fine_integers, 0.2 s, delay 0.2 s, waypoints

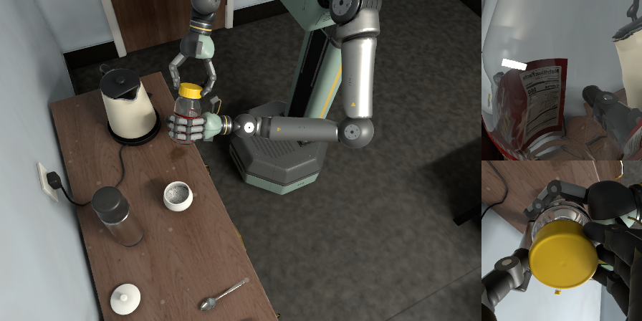R 554 205 266, 40 42 -82, -89 39 -23, 59, tips 0 -37 145, 23 28 146, 0 39 147, -23 33 146. L 637 249 189, 93 -21 29, -5 -87 -49, 25, tips 0 29 143, 23 -16 144, 0 -14 145, -23 -19 144. Camera 749 860 1009, -26 -44 -86, -90 42 5
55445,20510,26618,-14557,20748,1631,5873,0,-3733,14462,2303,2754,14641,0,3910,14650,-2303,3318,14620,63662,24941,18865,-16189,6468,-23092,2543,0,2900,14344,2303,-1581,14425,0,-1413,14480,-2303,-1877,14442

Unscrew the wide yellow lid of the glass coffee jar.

55889,20524,26818,-21792,13001,-1796,4397,0,-1268,13879,2303,1317,14265,0,2542,14470,-2303,1859,14333,63617,24893,18839,-16193,6460,-23054,1028,0,1059,13851,2303,-1116,14331,0,-315,14183,-2303,-1385,14362
